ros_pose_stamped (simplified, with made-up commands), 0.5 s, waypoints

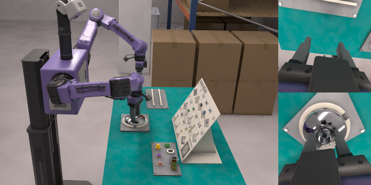R 408 25 57, 0 0 -100, 42 91 0, 47. L 418 327 157, 0 0 -100, 0 -100 0, 66. Base. Camera 473 -1591 937, -3 91 -42, 100 4 2
right_pose: {position: {x: 0.4080, y: 0.0249, z: 0.0569}, orientation: {x: -0.217, y: -0.976, z: 0.000, w: 0.001}}
right_gripper: {position: 0.0467}
left_pose: {position: {x: 0.4176, y: 0.3265, z: 0.1566}, orientation: {x: 1.000, y: 0.000, z: 0.000, w: 0.000}}
left_gripper: {position: 0.0662}
base: {forward: 0.0000, left: 0.0000, turn_left: 0.000}

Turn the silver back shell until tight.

right_pose: {position: {x: 0.4081, y: 0.0251, z: 0.0562}, orientation: {x: -0.293, y: -0.956, z: -0.001, w: 0.001}}
right_gripper: {position: 0.0000}
left_pose: {position: {x: 0.4174, y: 0.3264, z: 0.1567}, orientation: {x: 1.000, y: 0.000, z: 0.001, w: 0.001}}
base: {forward: -0.0001, left: 0.0000, turn_left: 0.000}
